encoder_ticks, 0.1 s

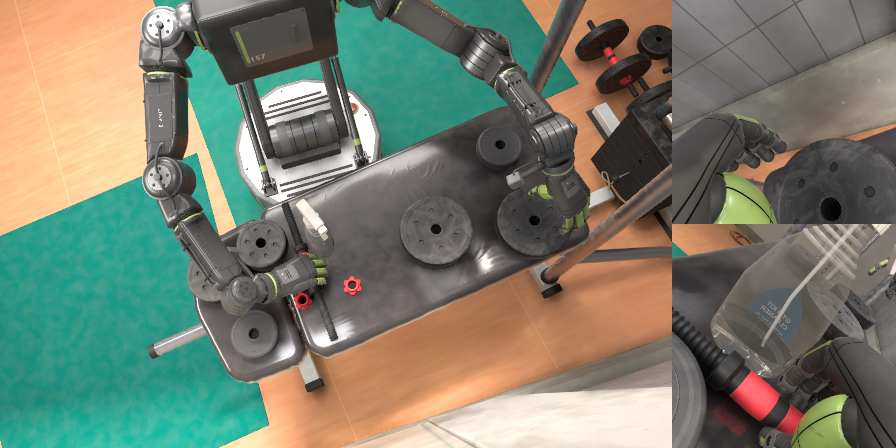R joints 74 18 -80 39 128 -80 -94, 568 -66 19, -6 23 -97, -26 94 24, 21, tips 17 30 124, 21 67 125, 4 64 125, -12 62 121, -28 63 110. L joints 61 46 -29 66 41 -84 21, 612 482 120, -9 -4 -100, -92 -39 10, 86, tips 15 4 124, 21 -97 125, 4 -97 125, -12 -98 122, -28 -98 106. Torso joints 218. Base. Camera 901 38 1268, -33 -1 -95, 26 96 -10
2888,2252,1140,2496,3504,1141,981,21,17,30,124,21,67,125,4,64,125,-12,62,121,-28,63,110,2740,2576,1721,2801,2511,1088,2293,86,15,4,124,21,-97,125,4,-97,125,-12,-98,122,-28,-98,106,218,0,0,2048

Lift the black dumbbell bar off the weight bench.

2889,2252,1140,2498,3504,1141,983,6,20,70,104,20,43,117,5,52,120,-12,56,119,-28,63,110,2740,2576,1721,2802,2512,1088,2293,86,15,4,124,21,-97,125,4,-97,125,-12,-98,122,-28,-98,106,218,0,0,2048
